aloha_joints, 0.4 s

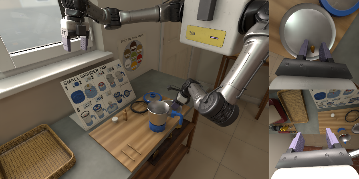R joints 82 32 -64 82 -108 101 117, 641 -210 460, 21 1 -98, -94 -29 -20, 66. L joints 47 8 -129 115 3 -73 -98, 157 -57 36, 26 -38 -89, -82 -57 0, 35. Torso joints 594. Base. Camera 776 465 645, -44 -72 -53, -84 54 -3
[0.821, 0.132, -2.259, 2.000, 0.060, -1.266, -1.718, 0.37, 1.438, 0.565, -1.121, 1.425, -1.893, 1.771, 2.041, 0.70, 0.594, 0.000, 0.000, 0.000]

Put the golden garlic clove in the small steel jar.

[0.818, 0.132, -2.262, 1.993, 0.057, -1.258, -1.717, 0.29, 1.438, 0.565, -1.121, 1.425, -1.893, 1.771, 2.041, 0.70, 0.594, 0.000, 0.000, 0.000]
